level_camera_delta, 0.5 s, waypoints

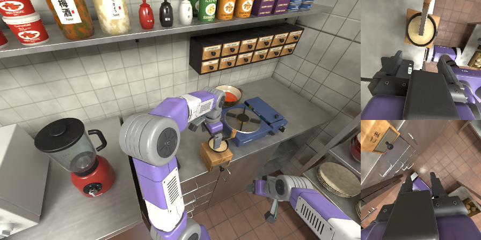R 308 666 261, -3 94 34, 98 10 -18, 48. L 133 561 451, 11 99 4, 36 0 -93, 94. Camera 802, 0 71 71, 100 0 0

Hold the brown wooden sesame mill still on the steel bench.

R429572590522440491500 L484545504503502494500
